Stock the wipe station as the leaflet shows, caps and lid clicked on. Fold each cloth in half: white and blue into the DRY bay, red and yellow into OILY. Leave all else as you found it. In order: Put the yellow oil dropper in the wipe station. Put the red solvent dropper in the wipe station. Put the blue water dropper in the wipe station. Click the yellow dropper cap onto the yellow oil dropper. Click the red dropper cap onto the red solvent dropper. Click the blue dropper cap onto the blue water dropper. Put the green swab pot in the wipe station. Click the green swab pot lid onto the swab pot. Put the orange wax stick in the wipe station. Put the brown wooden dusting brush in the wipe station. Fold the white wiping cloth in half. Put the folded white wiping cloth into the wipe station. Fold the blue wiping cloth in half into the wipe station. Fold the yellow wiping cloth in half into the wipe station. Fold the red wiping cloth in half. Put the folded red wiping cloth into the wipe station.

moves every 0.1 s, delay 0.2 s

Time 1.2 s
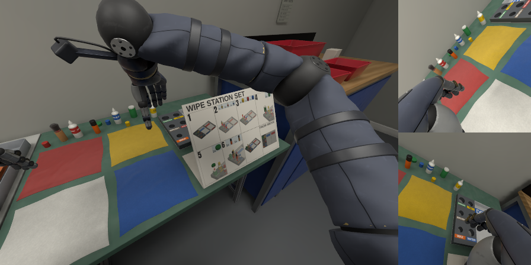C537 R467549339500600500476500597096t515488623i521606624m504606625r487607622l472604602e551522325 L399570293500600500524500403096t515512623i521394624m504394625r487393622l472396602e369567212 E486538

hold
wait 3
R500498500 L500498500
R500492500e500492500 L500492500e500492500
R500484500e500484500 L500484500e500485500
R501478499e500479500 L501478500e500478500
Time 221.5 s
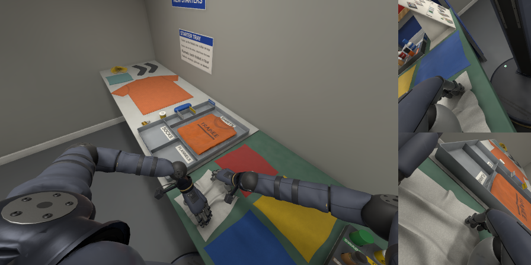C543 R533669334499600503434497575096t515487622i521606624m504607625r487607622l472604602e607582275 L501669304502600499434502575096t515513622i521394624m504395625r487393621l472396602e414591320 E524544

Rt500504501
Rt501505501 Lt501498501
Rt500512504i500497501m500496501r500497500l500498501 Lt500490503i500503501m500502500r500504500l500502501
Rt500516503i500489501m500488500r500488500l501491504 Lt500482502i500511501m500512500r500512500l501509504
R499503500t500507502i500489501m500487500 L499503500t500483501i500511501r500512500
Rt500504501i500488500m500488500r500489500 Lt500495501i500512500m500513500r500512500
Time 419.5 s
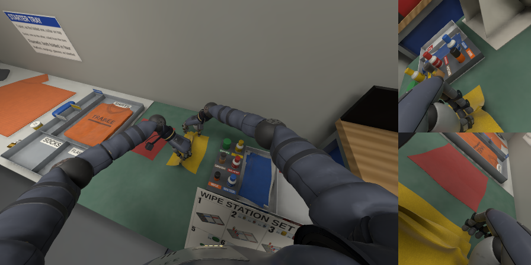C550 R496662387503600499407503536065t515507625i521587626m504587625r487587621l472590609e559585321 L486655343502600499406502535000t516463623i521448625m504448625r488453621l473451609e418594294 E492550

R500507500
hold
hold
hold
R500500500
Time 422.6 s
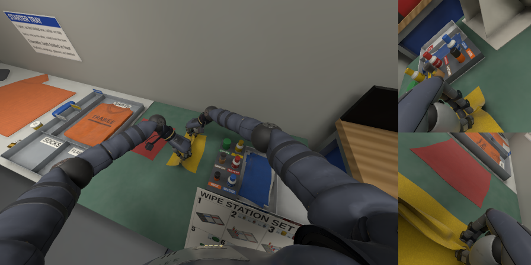C550 R497666387503600499407503536003t515536624i521554626m504556625r487549622l472551610e559587320 L486655343502600499406502535000t516463623i521448625m504448625r488453621l473451609e418594294 E492550

R501500499r500498500l500499500
R502500499m500499500
hold
hold
Rt500501500
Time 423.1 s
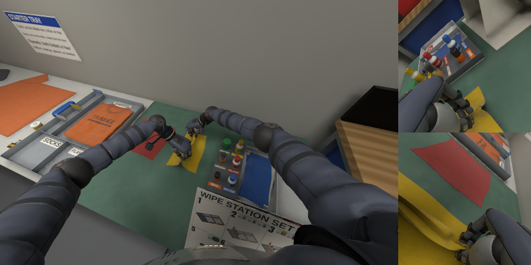C550 R498666387503600499407503536002t515536624i521553626m504554626r487547622l472550610e560587320 L486655343502600499406502535000t516463623i521448625m504448625r488453621l473451609e418594294 E492550

Rl500499500
hold
Rt500503499i500498499m500498499
Rt500507498i500495499m500497499
Rt501512496i500493497m500496498
Rt501513495i500492497
Rt501513496m500496499
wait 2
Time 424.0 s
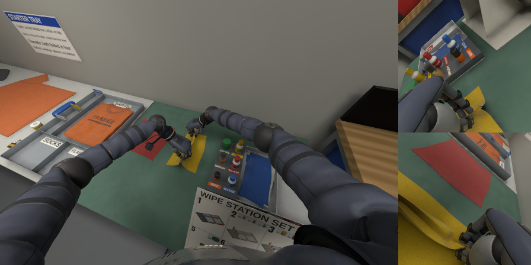C550 R498666386503600499407503536000t516538624i522552626m504552625r487547622l472549610e560587320 L486655343502600499406502535000t516463623i521448625m504448625r488453621l473451609e418594294 E492550

hold
R501497500t500513496 L500499499
R501494500i499491497m501496498 L500498499
R501492500e506492504 L500497500
R500489499 L500495500
R501486499500500501500 L500494500
R501484500t500514495 L500493500
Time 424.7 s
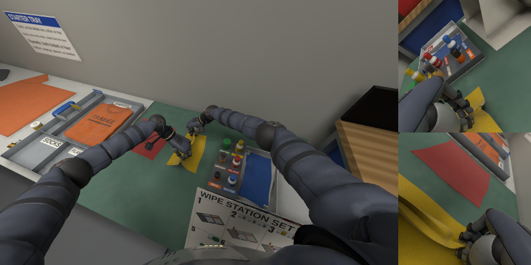C550 R498663387503600499407503536000t516538624i522552626m504552626r487547622l472549610e563584322 L486654343502600499406502535000t516463623i521448625m504448625r488453621l473451609e417593294 E492550

R501484500500500501500 L500493500
R501483499 L500493500
R501483499500500501500 L500493500
R501485500 L500493500
R501487500 L500494500
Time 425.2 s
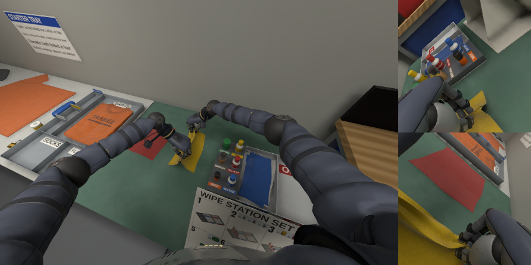C550 R499654386501600499407501536000t516538624i522552626m504552626r487547622l472549610e570579323 L486651343502600499406502535000t516463623i521448625m504448625r488453621l473451609e416592294 E492550

R501489500501500501500 L500496500
R501491499 L500497500
R500492500 L500497499
L500498499
R500499500
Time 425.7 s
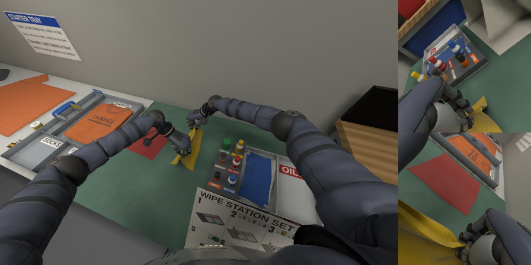C550 R499648386500600500407500536000t516538624i522552626m504552626r487547622l472549610e573576324 L486648343502600499406502535000t516463623i521448625m504448625r488453621l473451609e416591294 E492550

hold
hold
hold
R500496500 L500496500
R500492500 L500492500
R500488500 L500489500
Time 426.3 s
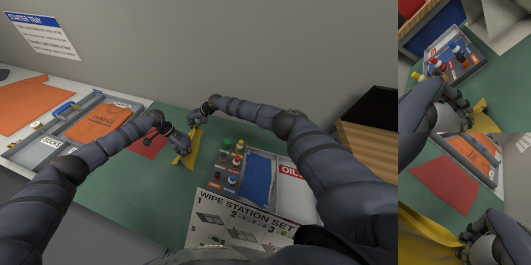C550 R499647386500600500407500536000t516538624i522552626m504552626r487547622l472549610e573576324 L486647343502600499406502535000t516463623i521448625m504448625r488453621l473451609e416591294 E492550

R500486499e504489503 L500486500
R501483499 L501482500
R502479499 L503480499
R505477499 L507478499
R507475498499499500500 L511476499e500488506
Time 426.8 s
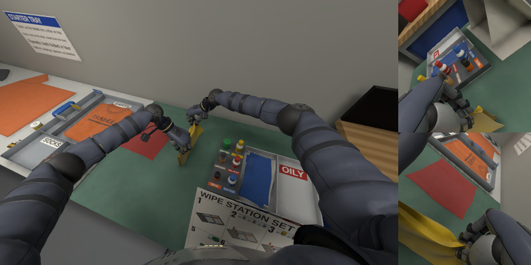C550 R500639386500600500407500536000t516538624i522552626m504552626r487547622l472549610e576570325 L487639343502600499406502535000t516463623i521448625m504448625r488453621l473451609e414588295 E492550

R510476497500496499500 L515476498500497499500
R512477496500493498500 L519478497500493498500
R512480496499490497500 L523480496500490498500
R511483496499488496500 L527482496500488497500t501490497
R513486497500488496500 L529485496500487497500
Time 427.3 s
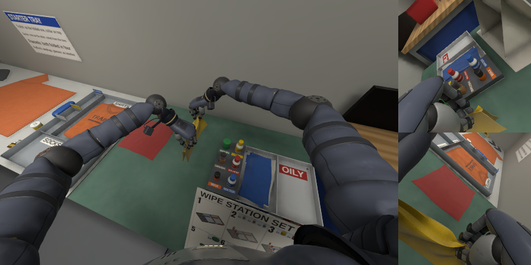C550 R505626385503600500404503526000t516538624i522552626m504552626r487547622l472549610e582564325 L496626342504600500404504526000t516463623i521448625m504448625r488453621l473451609e415584298 E492550

R515487497500488496500e503488501 L531487496500488497500i499508497
R515487496499489496500e503490500 L532486495500489497500m500504498
R516486495500490496500e505492500 L531486495500490497500
R516486495500489497500e506492499 L530486495500490497500
R515486495499489497500 L530486495500490497500
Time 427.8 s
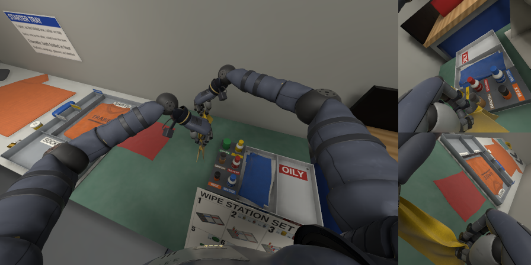C550 R513618382510599502401510505000t516538624i522552626m504552626r487547622l472549610e584559325 L513618339509600501401509505000t515463623i521448625m504448625r488453621l473451609e419584300 E492550

R515487496499491497500 L529487496500490498500
R514489496500491497500 L527489496500491498500
R513489496500491497500 L525489496500492497500
R512489496500492497500 L522490496500492498500
R510490497500493497500 L520490497501492498500
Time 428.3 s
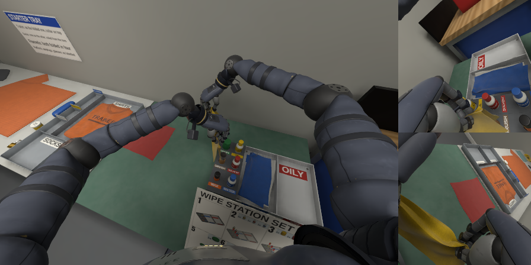C550 R522612380515599504402515486000t516538624i522552626m504552626r487547622l472549610e587556324 L528612337513599502402513487000t515463623i521448625m504448625r488453621l473451609e427583304 E492550

R509492497499494498500 L519491497501493498500e511495505
R508493497499495498500 L516493497500495499500
R508493498500495498500 L515493498500495499500
R507494498500495498500 L513494499500495499500
R506495498500496499500 L511495498500496499500
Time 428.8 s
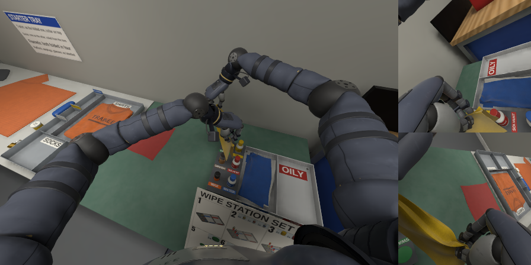C550 R527607379518598505405519475000t516538624i522552626m504552626r487547622l472549610e588553324 L539607336515599504405516475000t515463623i521448625m504448625r488453621l473451609e434581306 E492550

R504496498500497499500 L508496498500497499500
R503497499500498499500 L506497498501498499500
L503498499
hold
L500500500
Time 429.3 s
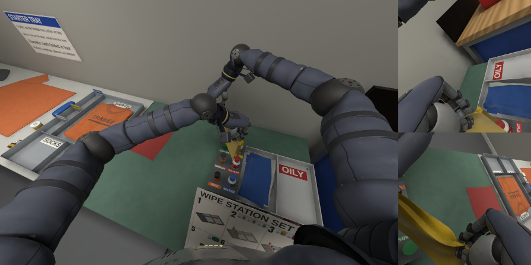C550 R529605378520598506407521470000t516538624i522552626m504552626r487547622l472549610e589552324 L543605335517598506406518470000t515463623i521448625m504448625r488453621l473451609e437580307 E492550

hold
R500500499
hold
hold
hold
hold
